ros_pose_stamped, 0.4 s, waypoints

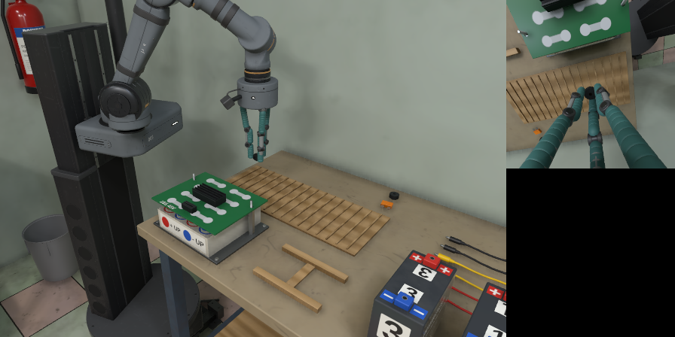R 488 -9 127, 1 0 -100, -99 -16 -1, 23. Base. Camera 816 -867 563, -33 82 -46, 93 37 0
pose: {position: {x: 0.4875, y: -0.0093, z: 0.1272}, orientation: {x: -0.760, y: 0.649, z: -0.003, w: 0.003}}
gripper: {position: 0.0234}
base: {forward: 0.0000, left: 0.0000, turn_left: 0.000}

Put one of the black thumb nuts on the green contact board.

pose: {position: {x: 0.4079, y: -0.0680, z: 0.1272}, orientation: {x: -0.888, y: 0.460, z: -0.001, w: -0.001}}
gripper: {position: 0.0140}
base: {forward: 0.0000, left: 0.0001, turn_left: 0.000}
